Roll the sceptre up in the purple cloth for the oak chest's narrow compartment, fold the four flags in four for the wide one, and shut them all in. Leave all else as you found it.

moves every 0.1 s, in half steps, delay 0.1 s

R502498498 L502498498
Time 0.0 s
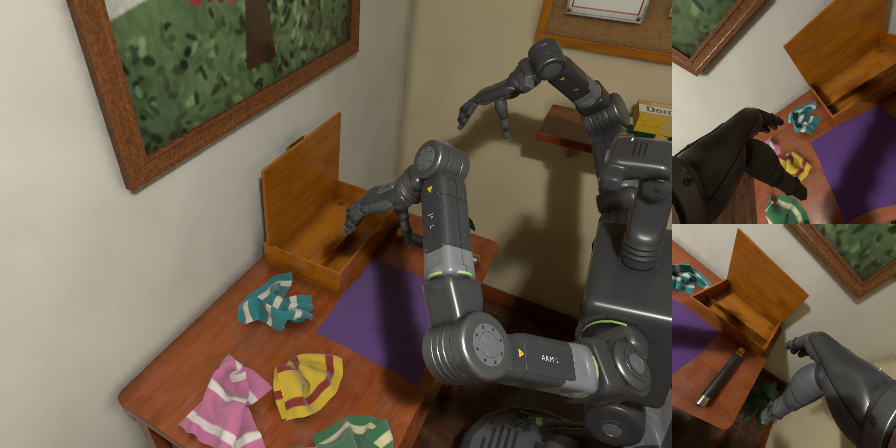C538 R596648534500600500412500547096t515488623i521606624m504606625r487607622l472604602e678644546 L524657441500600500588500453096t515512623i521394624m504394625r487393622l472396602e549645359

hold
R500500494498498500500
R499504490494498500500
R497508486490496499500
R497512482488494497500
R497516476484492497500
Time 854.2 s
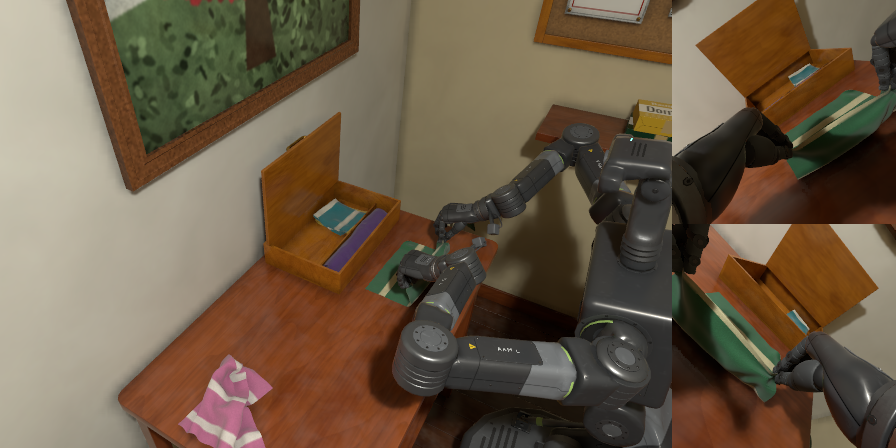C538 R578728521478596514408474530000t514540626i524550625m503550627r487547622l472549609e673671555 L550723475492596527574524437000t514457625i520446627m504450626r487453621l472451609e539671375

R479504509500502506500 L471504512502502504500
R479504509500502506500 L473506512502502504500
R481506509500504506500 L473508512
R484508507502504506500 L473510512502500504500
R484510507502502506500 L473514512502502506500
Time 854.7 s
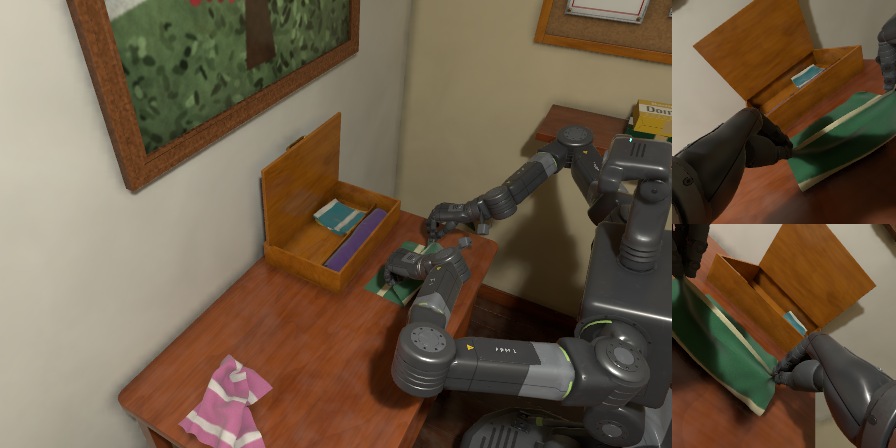C538 R572730524474595514410470533000t514540626i524550625m503550627r487547622l472549609e669672555 L543725479489596528572526436000t514457625i520446627m504450626r487453621l472451609e539673375

R484510507500502506500 L475516513
R484512507500504506500 L477518511502500504500e500508508
R486512505 L479518509
R488514505500504504500 L481522509502500504500
R488516505500504504500 L484524507502500504500
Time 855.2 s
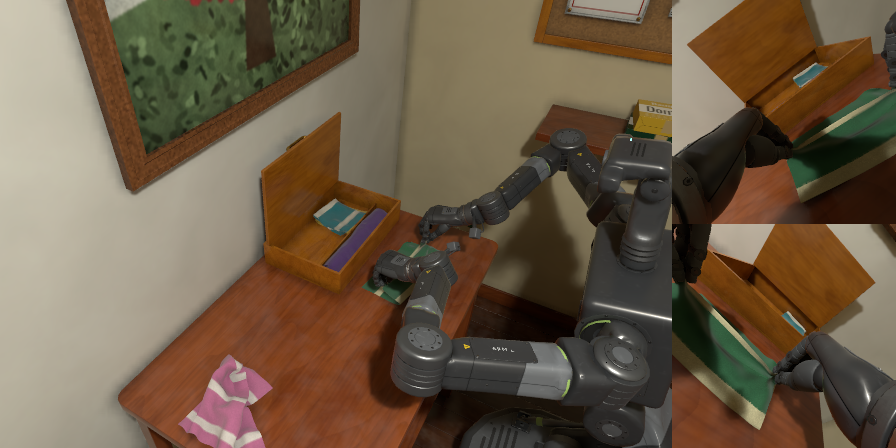C538 R567733526470594515413467535000t514540626i524550625m503550627r487547622l472549609e666675555 L536730483486595528571530436000t514457625i520446627m504450626r487453621l472451609e538676377

R490518503500502504500 L488528505502498504500
R494518502500500504500 L490528503500498504500
R498516500 L496524502
R502512498498500502500e498502500 L500516500500500502500
L502508496
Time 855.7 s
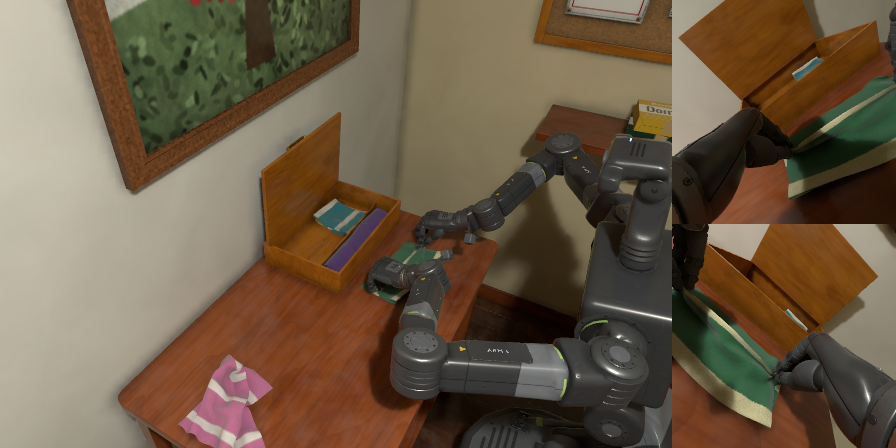C538 R565738527468593515414464537000t514540626i524550625m503550627r487547622l472549609e664678555 L533738484483594528570532436000t514457625i520446627m504450626r487453621l472451609e538681380

L502502496500500502500
R500498498
hold
hold
hold
R500498498498500496500 L500498498496500498500
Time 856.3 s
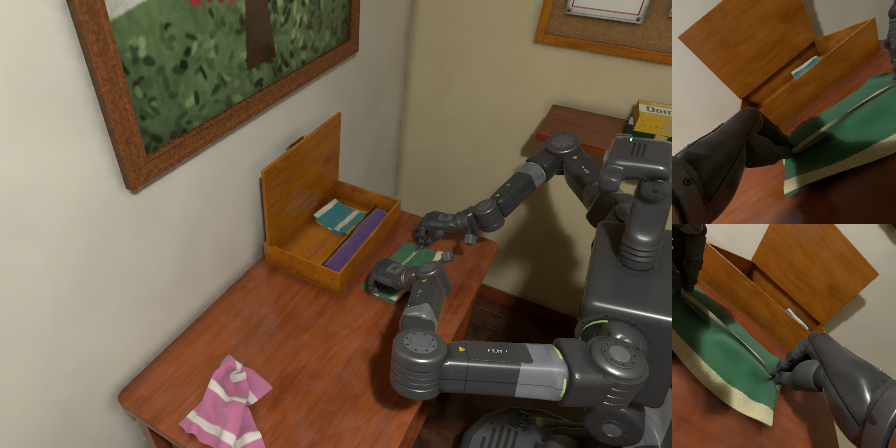C538 R565739527467593514414464537000t514540626i524550625m503550627r487547622l472549609e664678555 L533739484482594528570532436000t514457625i520446627m504450626r487453621l472451609e538682380

R500498498496500492500 L500500498494500494500
R500500498493500488500 L498502498491502491500
R500502500491500483500 L500504498489504489500
R500500500489498481500 L500504500487504489500e501476512
R500500498489498481500 L500504500487502489500
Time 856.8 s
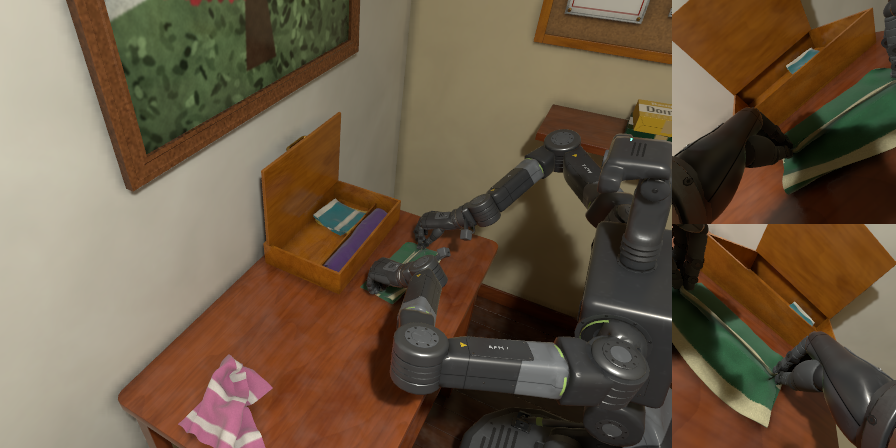C538 R565740527477597508411476538000t514540626i524550625m503550627r487547622l472549609e663676555 L533740484489597521571522433000t514456625i520446627m504450626r487453621l472451609e538680381

R500502498489500481500 L498502500487502487500
R500502500491500481500 L500502498489504487500
R500500500493500484500 L500500498491504491500
R500500498495500488500 L500500498492502494500
hold
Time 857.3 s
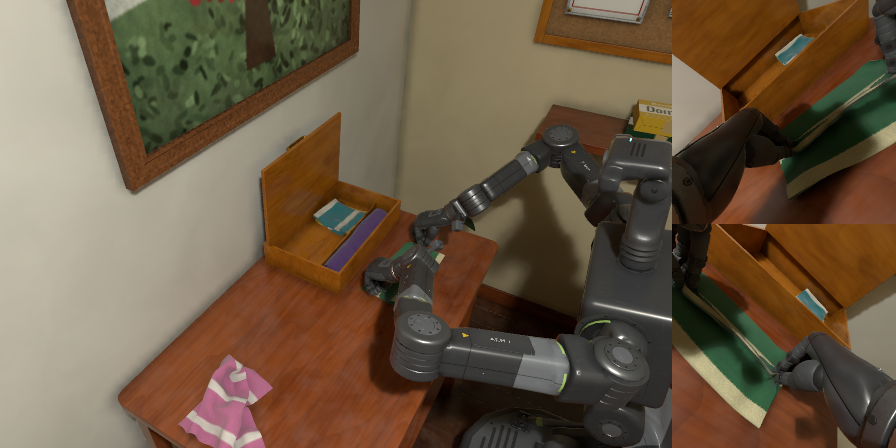C538 R566741527493600500408493539000t514540626i524550626m503550627r487547622l472549609e659671554 L534741484499599511570508429000t514456625i520446627m504449626r487453621l472451609e539676384

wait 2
R500500498t503527490r500501500 L500500498i500515494r500499500
R498500500t502515495i497496498m501500498r499508501l498507502 L498500500t502487495i500506497m500499498r499492502l498494501
R496500502t501492499i498513501m501515500r499519501l497518502 L496500502t501509499i500488500m500484500r499482502l498481501
R494500502t502478499i498525500m500524499r499528500l500530500 L496500502t500521500i499481499m500479501r500474501l500473500
R494498502t503475499i500527500m501528500r500521500e492496498 L496498502t500528499i499482499m501482499r500482499l501481500
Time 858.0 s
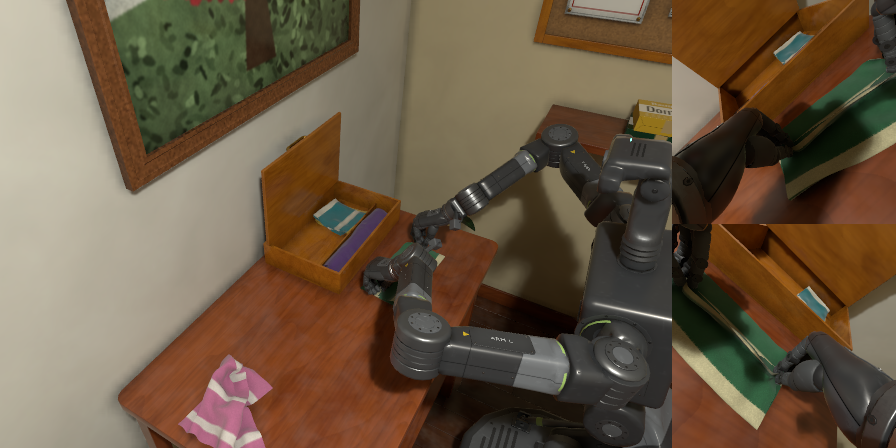C538 R565741527494600499408495539000t513541626i522552626m503553626r487554623l470556611e658671554 L533741484500600510570507429000t515455625i522443627m503446625r486446623l471444610e539675385

R492496502t501477499i499518499m501517499r502511499e492492498 L496498504500500500500t500528498i500486498m501486499r502491498l501490499
R494496502t500484498i499509499m501508499r501508499l502506499 L496496504t500521497i500494499m500493499r501493499l501495499
R494498502t499493499 L496498502t500514498i500498500l501496499
R494498502t499499500 L496498502t499501501r500496500
R492498502t499502501 L496498504t499494502
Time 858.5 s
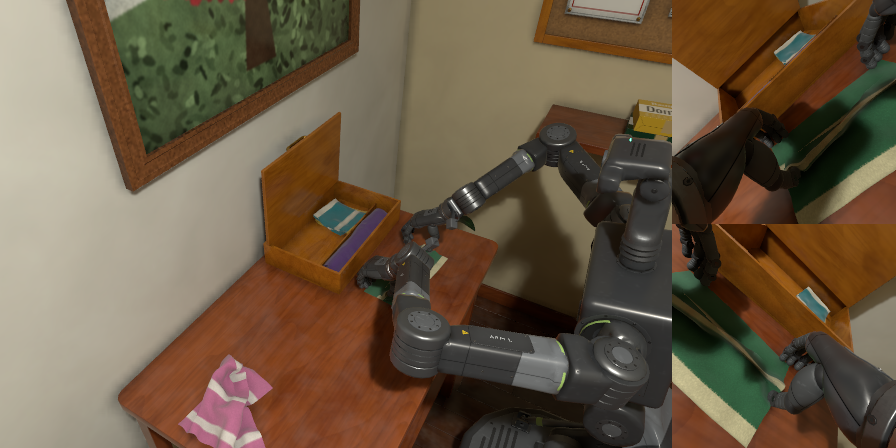C538 R563741529494600499408495539052t516512624i521579625m504579625r487578622l473581609e657670553 L532741486501600510570506429051t516490622i521424625m504424625r488424622l472423609e539676386

R492498502 L496498504t500492502
R494498502t500502500 L496498502t500493501
R494498502 L496498502t500495500
R494498502 L494498504t500496500
R494498500 Lt500497500
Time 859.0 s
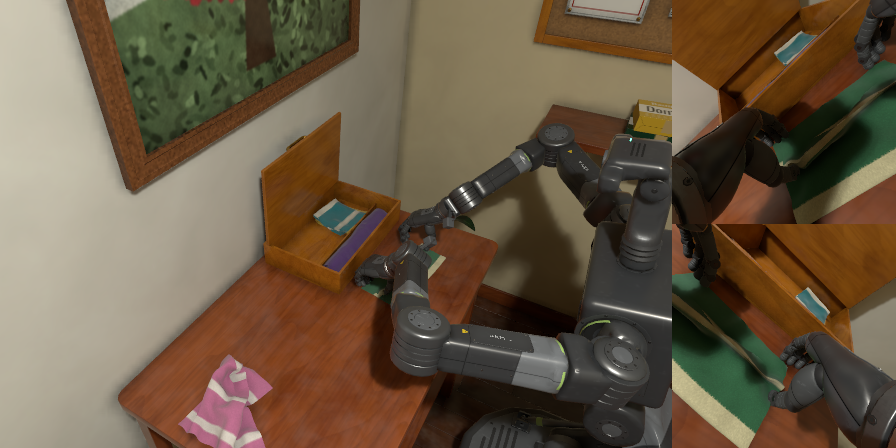C538 R561741530494600499408495539051t515514624i521579625m504580625r487580621l473582609e655670553 L530741487501600510570506429044t515483625i521424625m504424625r488424621l472422609e539676387

R496498500 L498498500
hold
R500496498
L500498498t500501500
hold
Rt500503500i500497500m500497500r500497500l500498500 Lt500499500i500503500m500503500r500502500l500502500
R502490500500494500500t500505500i500498500m500499500r500494500l500494500 L502494498t500495499m500501500r500506500l500506500
